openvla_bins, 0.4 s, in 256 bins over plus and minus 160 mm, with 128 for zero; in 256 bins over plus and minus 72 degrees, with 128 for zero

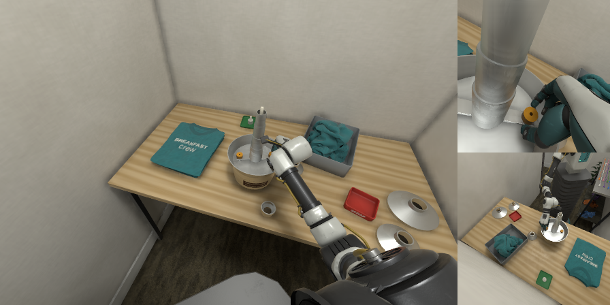R 185 8 834, -21 53 82, 25 -79 56, 20, tips 16 22 124, 15 71 125, 6 43 72, -9 40 63, -21 38 57. Base. Head -23 46. Camera 750, 0 -70 -72

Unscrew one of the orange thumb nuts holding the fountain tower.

127 128 127 132 165 175 36 127 129 128 128 123 128 128 128 129 128 128 131 127 129 129 128 128 128 128 128
